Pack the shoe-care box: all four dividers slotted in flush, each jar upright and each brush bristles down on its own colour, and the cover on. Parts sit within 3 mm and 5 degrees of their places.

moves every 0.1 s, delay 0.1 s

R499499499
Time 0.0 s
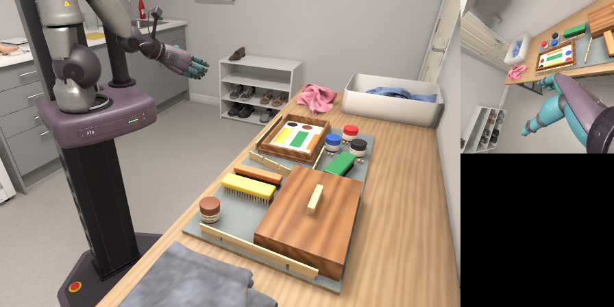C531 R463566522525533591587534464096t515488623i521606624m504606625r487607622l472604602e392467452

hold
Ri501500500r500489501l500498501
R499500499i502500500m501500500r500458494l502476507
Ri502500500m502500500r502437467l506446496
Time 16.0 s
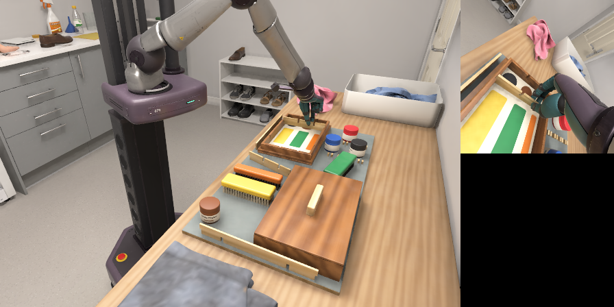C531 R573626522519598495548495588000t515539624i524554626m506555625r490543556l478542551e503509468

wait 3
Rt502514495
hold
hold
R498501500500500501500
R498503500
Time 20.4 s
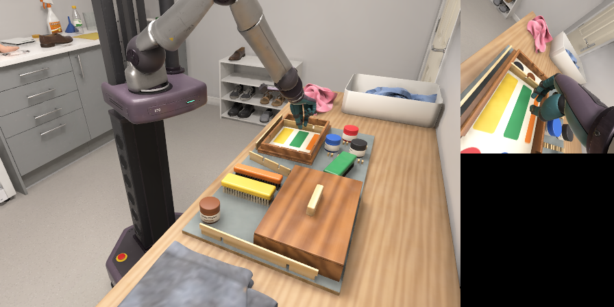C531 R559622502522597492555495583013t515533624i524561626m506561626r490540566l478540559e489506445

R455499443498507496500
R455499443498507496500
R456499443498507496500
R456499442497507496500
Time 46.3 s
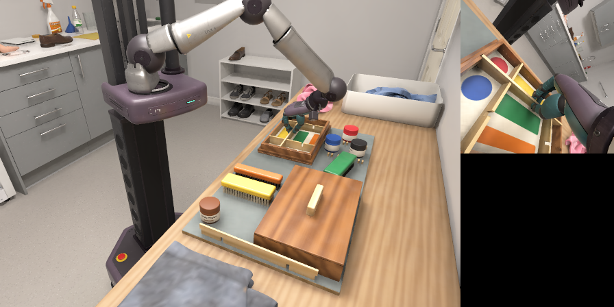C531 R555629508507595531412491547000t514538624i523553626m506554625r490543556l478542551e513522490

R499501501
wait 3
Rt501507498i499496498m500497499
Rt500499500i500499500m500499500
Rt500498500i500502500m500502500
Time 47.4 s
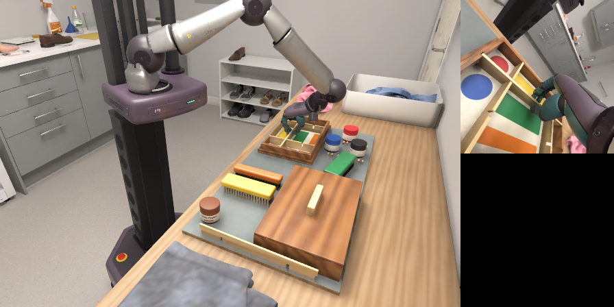C531 R555629509507595531412491547013t514532624i523561626m506560625r490542557l478541552e513522490

Rr500499504l500499503
Rl501499506
Rr500500502
Rr500500502
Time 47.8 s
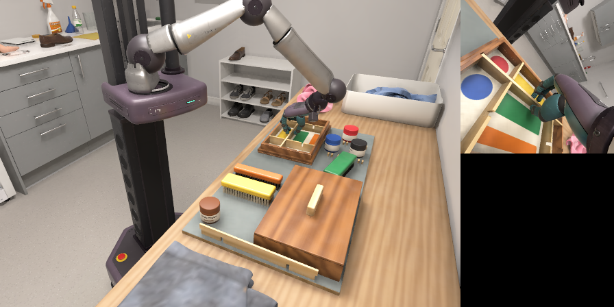C531 R555629509507595531412491547013t515533624i523561626m506561625r490541562l479539558e513522490

Rr500500502
Rr500500502
Rr500500502
Rr500500502
R498493498500501500500
R496481495499502500500
R492474485499505501500
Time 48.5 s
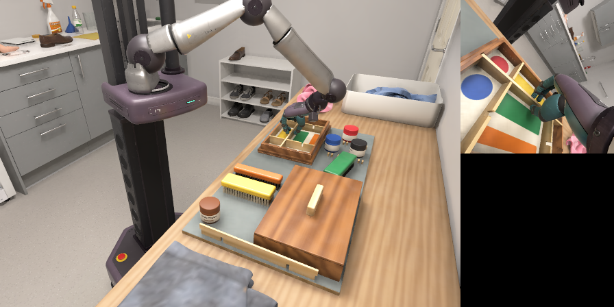C531 R554628508507595530412491547013t515533624i523561626m506561625r490540566l479539559e512521490

R487475471498510501500
R481482455497515502500
R476490442497519502500
R473495435497521502500
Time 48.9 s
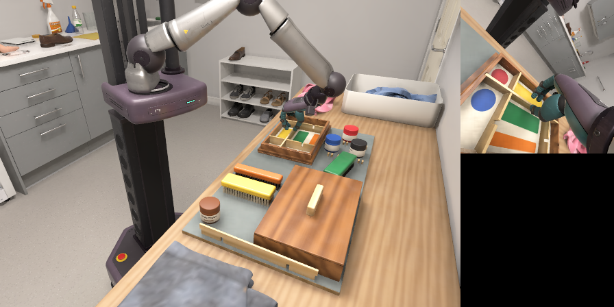C531 R551621499509596527418491557013t515533624i523561626m506561625r490540566l479539559e508512485

R472498432497523503500
R471499431496523503500
R471499431497524503500
R471499430497523504500e487493463
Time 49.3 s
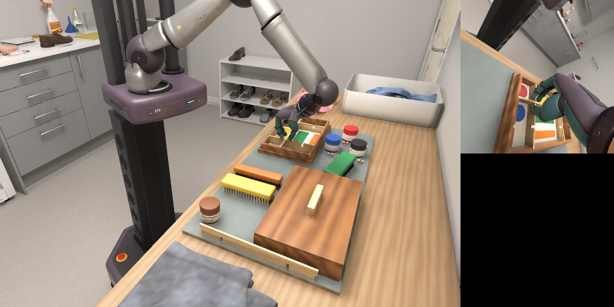C531 R542621477512597521435492575013t515533624i523561626m506561625r490540566l479539559e504508475

R471499430497523504500
R472499429497523504500
R471499430497524504500
R471499430498524504500
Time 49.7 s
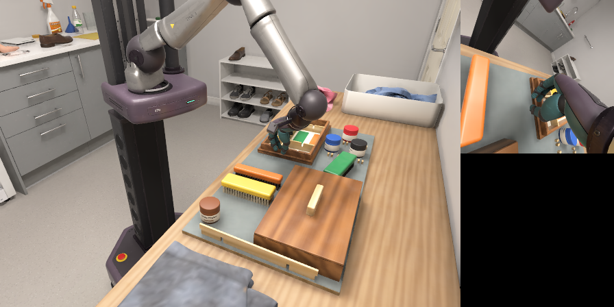C531 R534621455513598515456492590013t515533624i523561626m506561625r490540566l479539559e500507463

R471499430498524504500
R472500430498523504500
R472499430499523504500
R472500430499523504500
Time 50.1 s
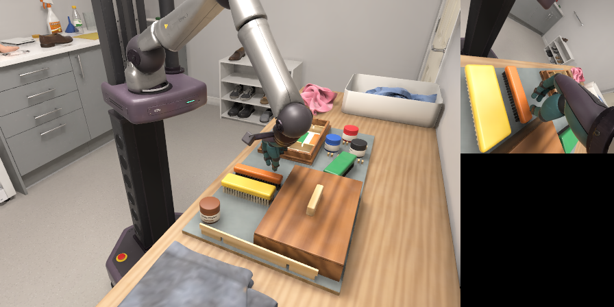C531 R525621432512599510482492598013t515533624i523561626m506561625r490540566l479539559e496509451

R471500429499523505500
R472499429499524505500
R472499429500524505500
R472499429500524504500
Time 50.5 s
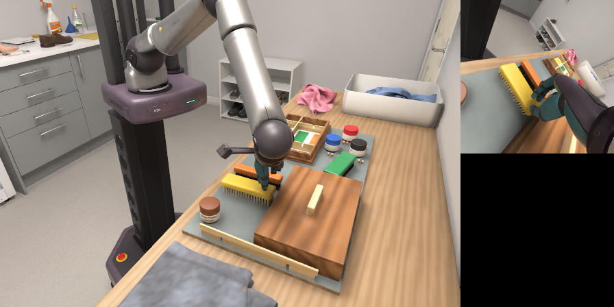C531 R517621410508599507508492599013t515533624i523561626m506561625r490540566l479539559e491515439

R471500430500523504500
R472500431501523504500
R473500434501522504500
R477503443501519503500
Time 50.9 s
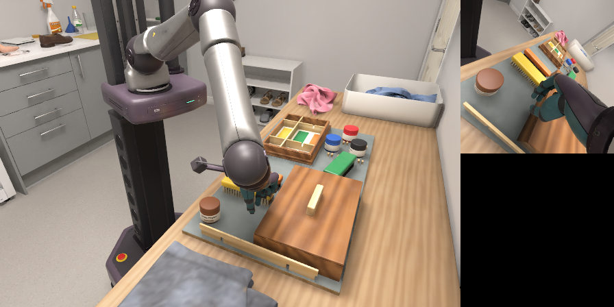C531 R508621387505600506533492594013t515533624i523561626m506561625r490540566l479539559e483524427

R482508459500514502500
R489510475500508501500
R495508488
hold
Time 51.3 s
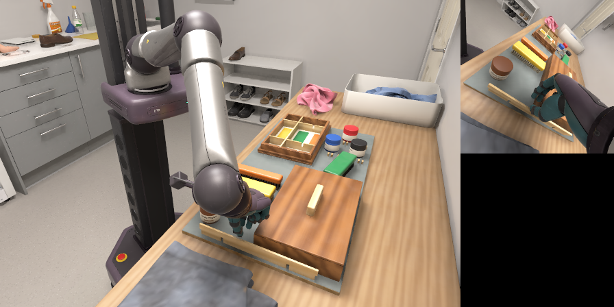C531 R502623374504600507547492588013t515533624i523561626m506561625r490540566l479539559e478532420

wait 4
R499499501
hold
hold
R500507501
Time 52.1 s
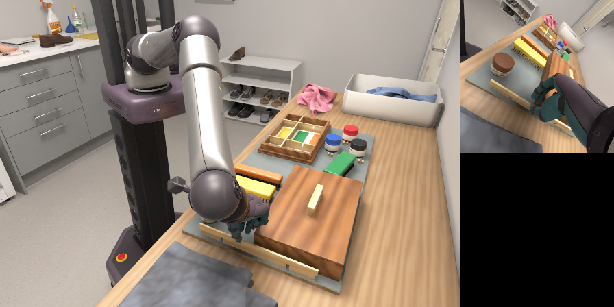C531 R502624373504600506547493588013t515533624i523561626m506561625r490540566l479539559e478532420

R500515501
R500519502500501500500e498512495
R500517501
R499511501
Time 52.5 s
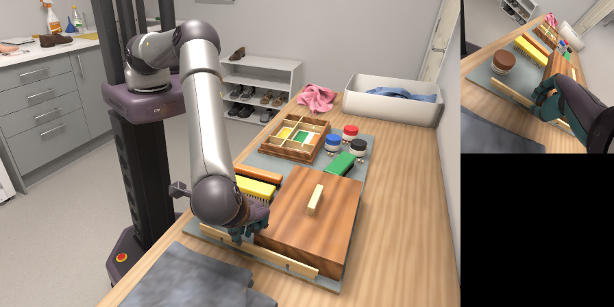C531 R503628374504600506548493588013t515533624i523561626m506561625r490540566l479539559e478535419

hold
hold
Rt500504500i500494499m500495500
hold
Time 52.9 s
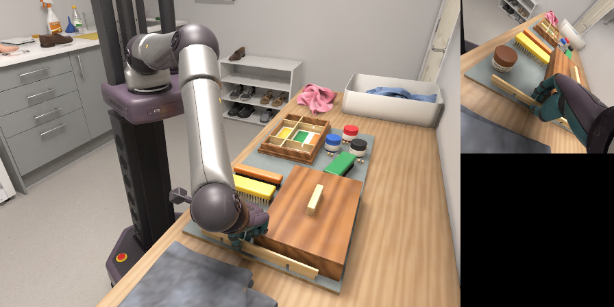C531 R502630373503600506548493587013t515533624i523561626m506561625r490540566l479539559e478536418

Ri500494500m500495500
Rt500504500i500496500m500495500
Ri500496500m500495500
Rt500499500i500498500m500499500
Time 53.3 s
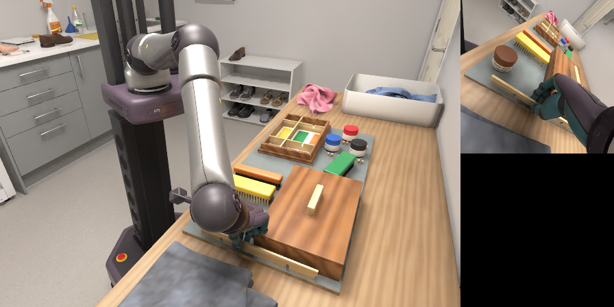C531 R502630373504600506548493587003t515537624i524555626m507555626r490540566l479539559e478536418

Rt501506498i499497499m499498498r500500499
Rt501513496i499495498m499496497r500500497l500500498
Rt502517494i499494497m499494497l501500497
Rt501515494m500494497r500500497
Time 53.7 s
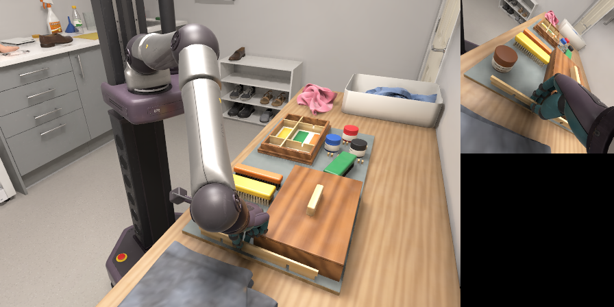C531 R502630373503600506548493587001t515538624i523554626m506554625r490540564l479539558e478536418

Ri498492497m500492497r500500497l501501497
Rt501514495
Rr500500497l500500498
Rr500500497l500500498
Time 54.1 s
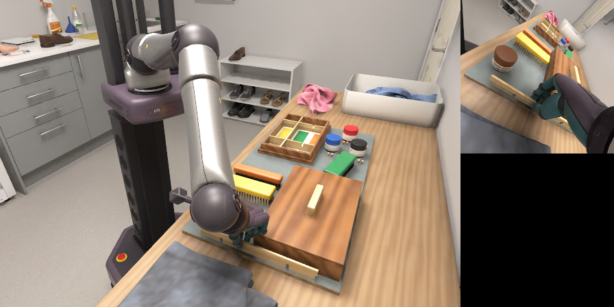C531 R502630373504600506548493587000t515538624i523553625m507553625r490540561l479540555e478536418

hold
R499498501
R499493501m499493496r500501498l500501498
R499487501
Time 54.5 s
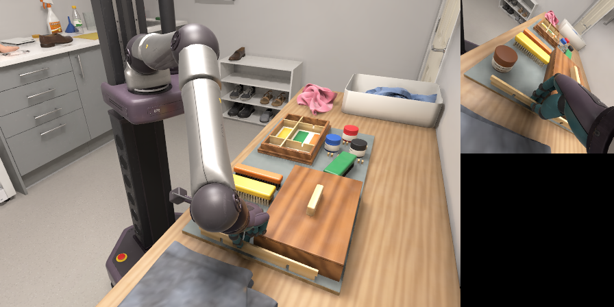C531 R502630374504600506548493587000t515538624i523553625m507553625r490540558l479540553e478535418

R499481501
R499479501r499501499l500501499
R499484501
hold
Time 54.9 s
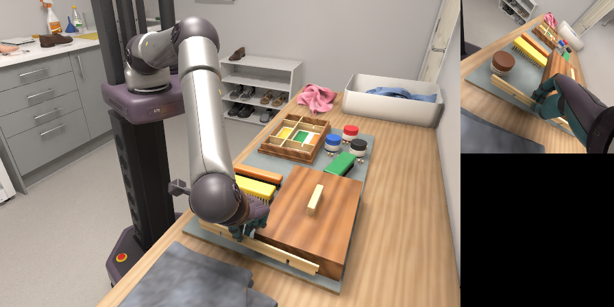C531 R502624374504600506548493587000t515538624i523553625m506553625r490542556l478541551e478531420

R499496501r500502499
hold
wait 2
R500485501
R501471503
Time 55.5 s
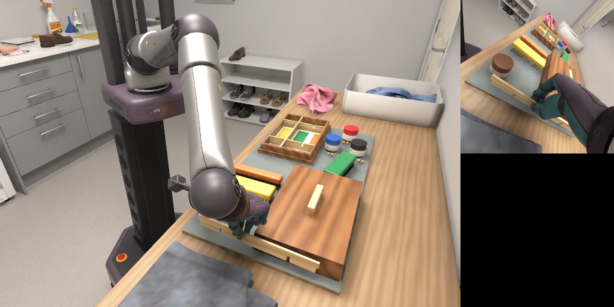C531 R502623374503600506548493587000t515538624i523553625m506553625r490543556l478541551e478531420

R505459512500503500500
R510457523500507500500
R518466538500512500500
R524478550500516500500
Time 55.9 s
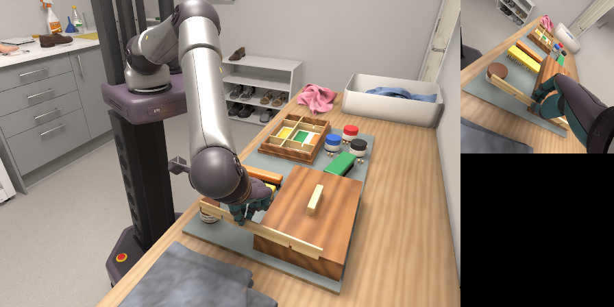C531 R505611379504600506553493584000t515538624i523553625m506553625r490543556l478541551e479518426

R529488559500519500500
R531494564500521500500e509456546
R531497566500521500500e506459546
R531499567500521500500
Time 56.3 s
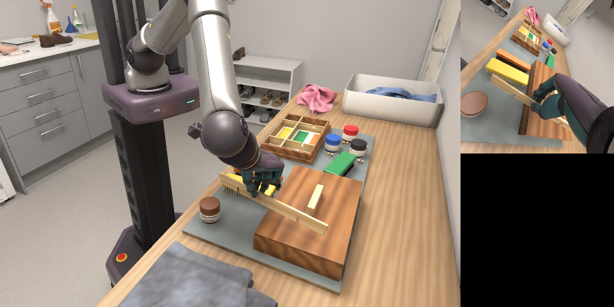C531 R514608395505600505568493573000t515538624i523553625m506553625r490543556l478541551e483504441

R531499566500521500500
R531499566500521500500
R531499566500521500500
R531499566500521500500
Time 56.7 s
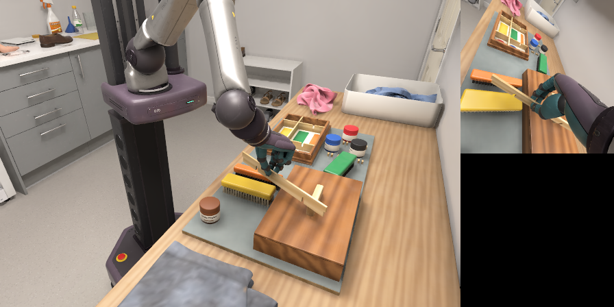C531 R525608416506600503583493555000t515538624i523553625m506553625r490543556l478541551e484494456

R531499566500522500500
R531499566500522500500
R531499566500521500500
R531499566499521500500
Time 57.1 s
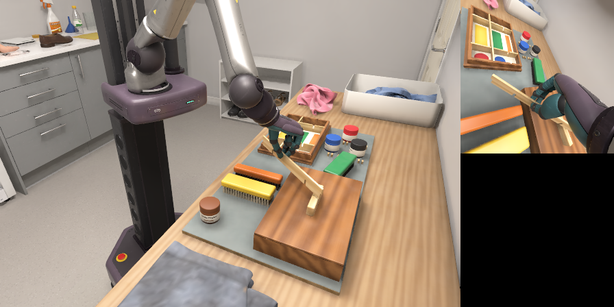C531 R536608437506600502594493534000t515538624i523553625m506553625r490543556l478541551e482486469

R530499566499521500500
R530499566499521500500
R530499566500521500500
R530499566500521500500
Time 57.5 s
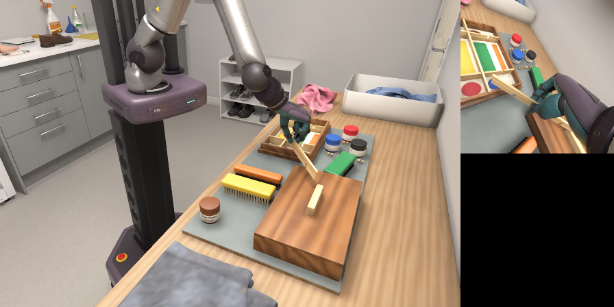C531 R546608457507600500599493512000t515538624i523553625m506553625r490543556l478541551e481483482

R530499566500522500500
R530499567500522500500
R530499567500522500500
R531499566499521500500
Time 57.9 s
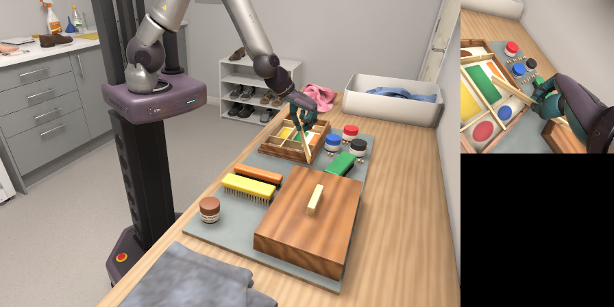C531 R557608478506600498599494488000t515538624i523553625m506553625r490543556l478541551e483485502

R531499566499521500500
R531501565499521499500
R527509558500518499500
R522519548500515499500
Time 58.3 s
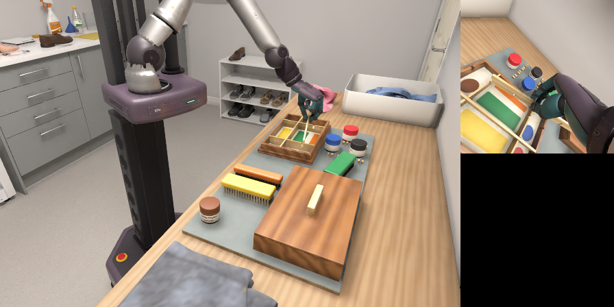C531 R567609498505600496594494466000t515538624i523553625m506553625r490543556l478541551e482494528

R514527532500510499500
R508529518
R503522508
hold
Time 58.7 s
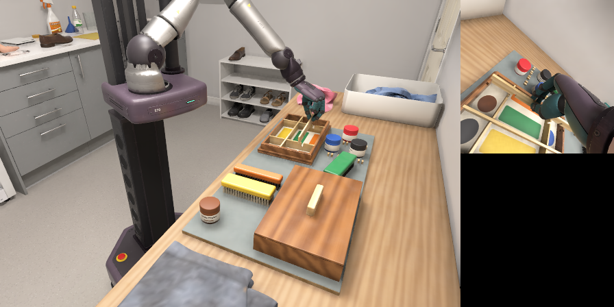C531 R572617508505600496589494456000t515538624i523553625m506553625r490543556l478541551e484505539

hold
hold
hold
hold
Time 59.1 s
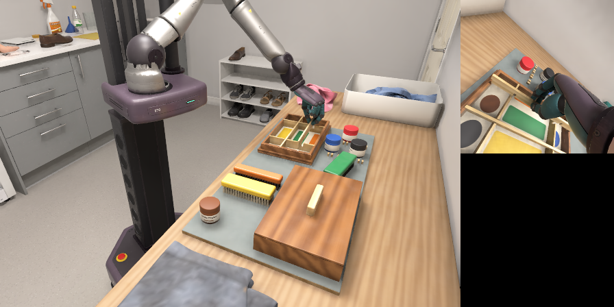C531 R572619509505600496589494455000t515538624i523553625m506553625r490543556l478541551e484506540

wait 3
R500502500499501500500
R501504500
R500505500
R499505500
R499503499
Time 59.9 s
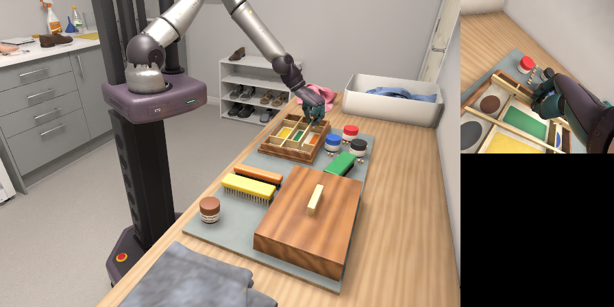C531 R572620509505600495589493455000t515538624i523553625m506553625r490543556l478541551e485508542

R500502499
R500502499
R500502499
R499503500
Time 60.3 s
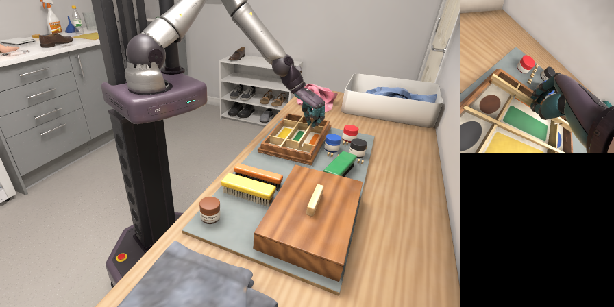C531 R572621508505600495589493455000t515538624i523553625m506553625r490543556l478541551e485508542

R499503500
R498504500
R498505500
R498505500
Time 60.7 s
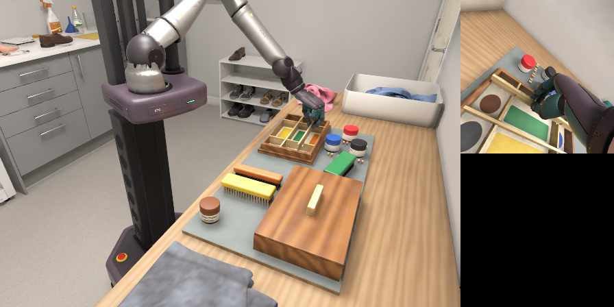C531 R572622509505600495589493455000t515538624i523553625m506553625r490543556l478541551e486509542

R498505500
hold
R499501500t500515494
hold
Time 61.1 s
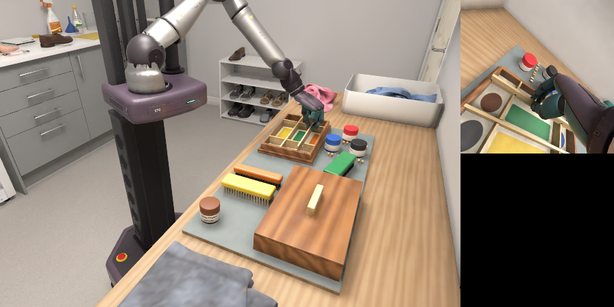C531 R572624509505600495589493455000t515538624i523553625m506553625r490543556l478541551e486511543

hold
hold
R499500500499500500500
R498501500
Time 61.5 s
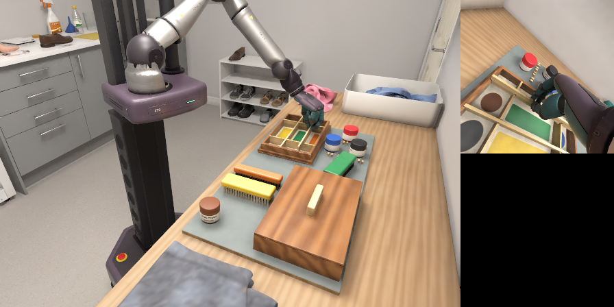C531 R572624509505600494589493455000t515538624i523553625m506553625r490543556l478541551e486511543

hold
R498501500
R500501500
R501501499
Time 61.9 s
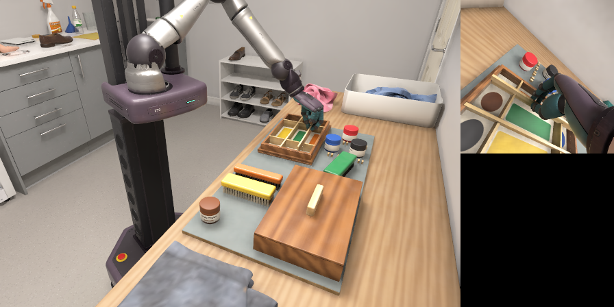C531 R572625509505600494589493455000t515538624i523553625m506553625r490543556l478541551e486512544

hold
R501500498
R500500499
R498500499
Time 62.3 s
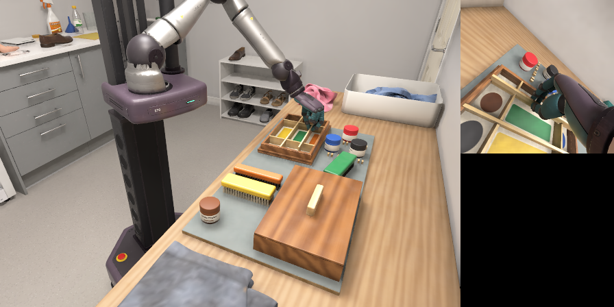C531 R573625508505600494589493455000t515538624i523553625m506553625r490543556l478541551e486512544

R497501500
R497501501
hold
R499500501
